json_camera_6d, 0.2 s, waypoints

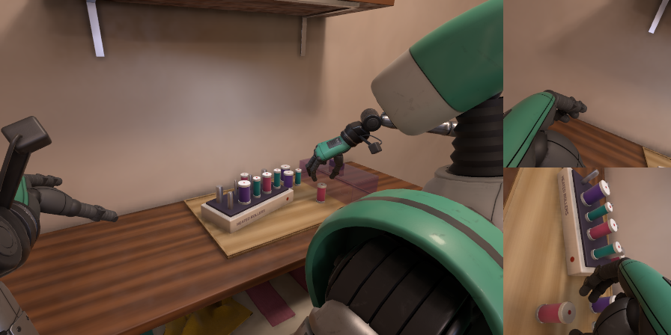R 228 27 928, -2 77 64, -100 2 -6, 41, tips 15 18 124, 24 75 125, 6 75 125, -10 40 66, -21 39 60. L -253 47 427, 26 16 95, 88 36 -30, 96, tips 15 12 123, 21 -106 124, 4 -106 125, -13 -107 122, -28 -104 102. Base. Camera 452, -1 -94 -35
{"right": {"position": [0.228, 0.027, 0.928], "rotation": [0.059, 0.638, -0.768, -0.998, 0.022, -0.058], "gripper": 0.041, "thumb": [0.015, 0.018, 0.124], "index": [0.024, 0.075, 0.125], "middle": [0.006, 0.075, 0.125], "ring": [-0.010, 0.040, 0.066], "little": [-0.021, 0.039, 0.060]}, "left": {"position": [-0.253, 0.047, 0.427], "rotation": [0.388, -0.920, 0.045, 0.884, 0.358, -0.301], "gripper": 0.096, "thumb": [0.015, 0.012, 0.123], "index": [0.021, -0.106, 0.124], "middle": [0.004, -0.106, 0.125], "ring": [-0.013, -0.107, 0.122], "little": [-0.028, -0.104, 0.102]}, "base": [0.000, 0.000, 0.000]}

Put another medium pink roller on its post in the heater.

{"right": {"position": [0.227, 0.040, 0.933], "rotation": [0.059, 0.637, -0.768, -0.998, 0.022, -0.058], "gripper": 0.035, "thumb": [0.015, 0.022, 0.124], "index": [0.024, 0.074, 0.125], "middle": [0.006, 0.073, 0.125], "ring": [-0.010, 0.040, 0.066], "little": [-0.021, 0.040, 0.059]}, "left": {"position": [-0.253, 0.048, 0.427], "rotation": [0.388, -0.920, 0.045, 0.884, 0.358, -0.301], "gripper": 0.096, "thumb": [0.015, 0.012, 0.123], "index": [0.021, -0.106, 0.124], "middle": [0.004, -0.106, 0.125], "ring": [-0.013, -0.107, 0.122], "little": [-0.028, -0.104, 0.102]}, "base": [0.000, 0.000, 0.000]}
